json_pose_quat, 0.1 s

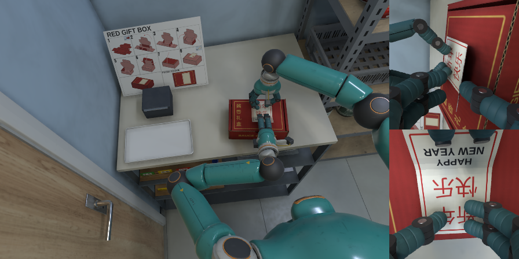R 577 42 88, 0 3 -100, 16 99 3, 17, tips 0 -16 143, 12 19 145, -12 18 145. L 489 63 106, 90 -13 -42, -43 0 -90, 13, tips 0 14 144, 12 -15 146, -12 -16 146. Base. Camera 42 249 929, 48 7 -87, -8 -99 -12
{"right": {"position": [0.577, 0.042, 0.088], "rotation": [0.002, -0.079, -0.997, -0.014], "gripper": 0.017, "thumb": [0.000, -0.016, 0.143], "index": [0.012, 0.019, 0.145], "middle": [-0.012, 0.018, 0.145]}, "left": {"position": [0.489, 0.063, 0.106], "rotation": [0.339, -0.572, 0.620, -0.416], "gripper": 0.013, "thumb": [0.000, 0.014, 0.144], "index": [0.012, -0.015, 0.146], "middle": [-0.012, -0.016, 0.146]}, "base": [0.000, 0.000, 0.000]}

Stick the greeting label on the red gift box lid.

{"right": {"position": [0.577, 0.041, 0.077], "rotation": [0.006, -0.078, -0.997, -0.012], "gripper": 0.028, "thumb": [0.000, -0.023, 0.146], "index": [0.012, 0.021, 0.146], "middle": [-0.012, 0.022, 0.146]}, "left": {"position": [0.487, 0.063, 0.107], "rotation": [0.339, -0.572, 0.621, -0.415], "gripper": 0.014, "thumb": [0.000, 0.016, 0.145]}}
